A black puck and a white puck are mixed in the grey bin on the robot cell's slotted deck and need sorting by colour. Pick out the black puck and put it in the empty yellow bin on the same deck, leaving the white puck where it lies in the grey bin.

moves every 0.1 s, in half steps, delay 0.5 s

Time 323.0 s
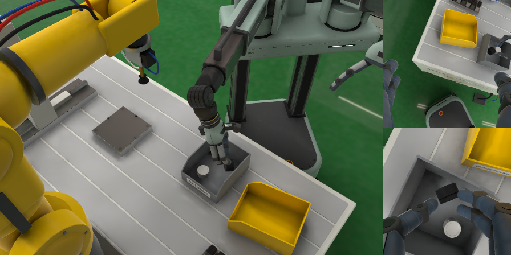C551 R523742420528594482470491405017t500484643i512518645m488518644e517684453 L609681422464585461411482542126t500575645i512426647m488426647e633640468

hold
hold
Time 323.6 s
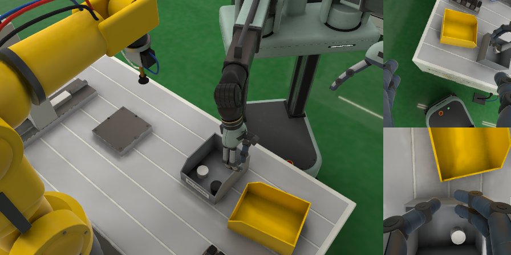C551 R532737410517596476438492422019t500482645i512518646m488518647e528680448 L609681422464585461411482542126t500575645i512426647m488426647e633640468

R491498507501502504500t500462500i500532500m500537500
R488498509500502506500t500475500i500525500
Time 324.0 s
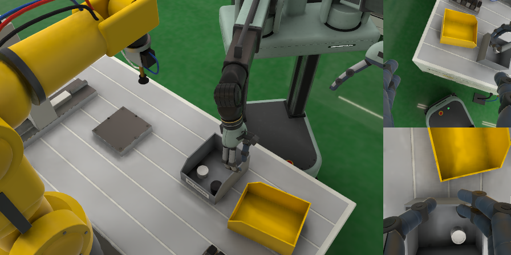C551 R531737410516596476437492423055t500463646i512536647m488535647e527680449 L609681422464585461411482542126t500575645i512426647m488426647e633640469

R485500514497504508500
R482500515497504509500t500499500
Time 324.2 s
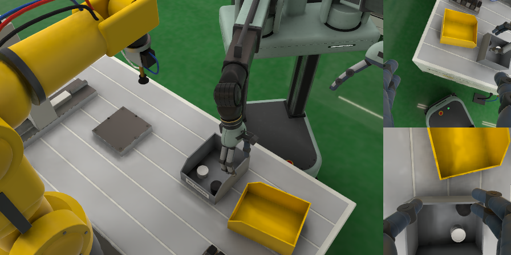C551 R530737411515596476437491423101t500439647i512556647m488559648e527680449 L609681422464585461411482542126t500575645i512426647m488426647e633640468

R479502516499504508500
R478502515502504505500
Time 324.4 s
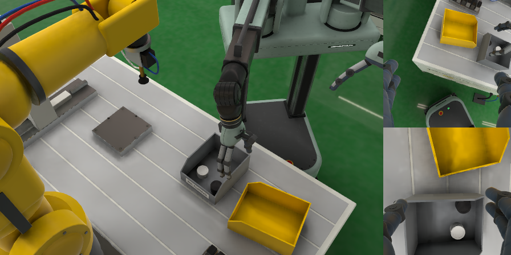C551 R529737412513596476437490423115t500433646i512564647m488565647e528680450 L609681422464585461411482542126t500575645i512426647m488426647e633640468

R478504514506504502500
R478504514508504501500
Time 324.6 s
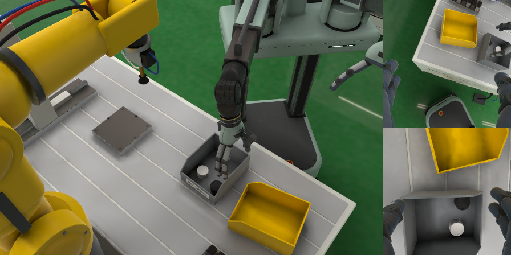C551 R527737413510596475436487424119t500431646i512567647m488567647e528680452 L609681422464585461411482542126t500575645i512426647m488426647e633640468

R481506512511502500500
R484506509511502498500
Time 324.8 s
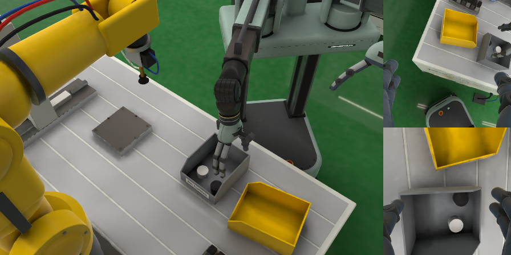C551 R526737414508596474436485425119t500431646i512568647m488568647e528681454 L609681422464585461411482542126t500575645i512426647m488426647e633640468

R487508506510502497500
R490510505507502498500
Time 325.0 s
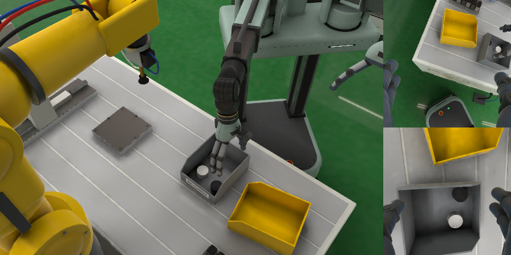C551 R524738415507597476435486426119t500431646i512568647m488568647e527681454 L609681422464585461411482542126t500575645i512426647m488426647e633640468

R492510504506502500500
R495508502
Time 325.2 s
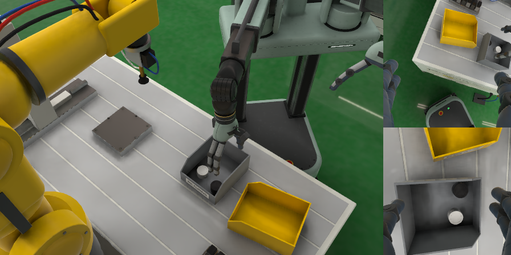C551 R522738417506597479434488426119t500431646i512568647m488568647e525681453 L609681422464585461411482542126t500575645i512426647m488426647e633640468

R497506501
R499506502502500501500
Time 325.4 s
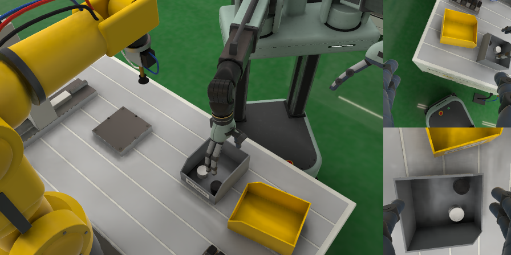C551 R520739417507598482433492426119t500431646i512568647m488568647e524681452 L609681422464585461411482542126t500575645i512426647m488426647e633640468

hold
hold
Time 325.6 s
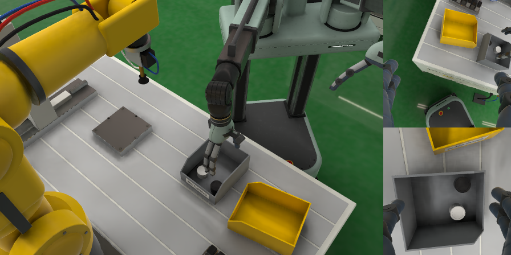C551 R519740418507598484433493426119t500431646i512568647m488568647e523682451 L609681422464585461411482542126t500575645i512426647m488426647e633640468

hold
R503516497
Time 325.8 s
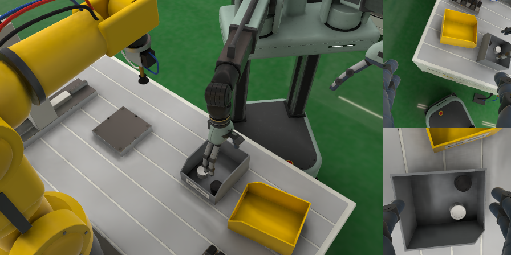C551 R519741418507599484433493426119t500431646i512568647m488568647e523682451 L609681422464585461411482542126t500575645i512426647m488426647e633640468

R504536495
R505558491501500503500
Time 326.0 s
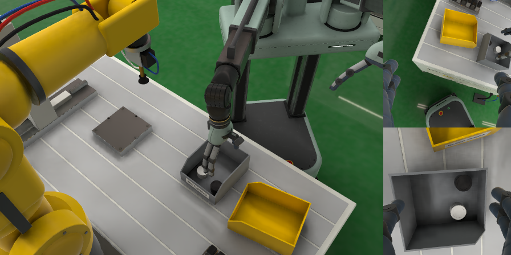C551 R519742418507599485433494426119t500431646i512568647m488568647e523683451 L609681422464585461411482542126t500575645i512426647m488426647e633640468

R506572489
R506576489501502503500
R506572489
